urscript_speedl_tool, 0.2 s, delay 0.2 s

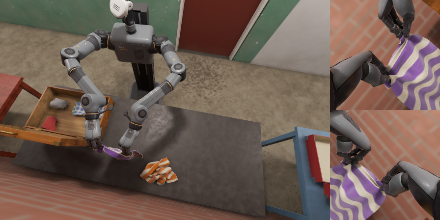R -313 797 145, -6 85 -52, 21 -49 -84, 0, tips 18 41 123, 24 55 126, 6 53 125, -13 48 121. L -180 836 121, -8 86 -51, 44 49 76, 0, tips 15 -39 124, 24 -52 125, 6 -55 126, -13 -47 121. Base. Camera 1999, 2 92 39, 100 -3 0

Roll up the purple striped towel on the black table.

speedl(in_tool([0.040, -0.120, 0.030, 0.14, 0.04, 0.00]), a=5) # right
rq_move(255) # right
set_thumb([0.000, 0.000, 0.000]) # right
set_index([0.000, 0.000, 0.000]) # right
set_middle([0.000, 0.000, 0.000]) # right
set_ring([0.000, 0.000, 0.000]) # right
speedl(in_tool([0.042, 0.125, 0.034, -0.13, 0.05, 0.00]), a=5) # left
rq_move(255) # left
set_thumb([0.000, 0.000, 0.000]) # left
set_index([0.000, 0.000, 0.000]) # left
set_middle([0.000, 0.000, 0.000]) # left
set_ring([0.000, 0.000, 0.000]) # left
set_base([0.000, 0.000, 0.00])
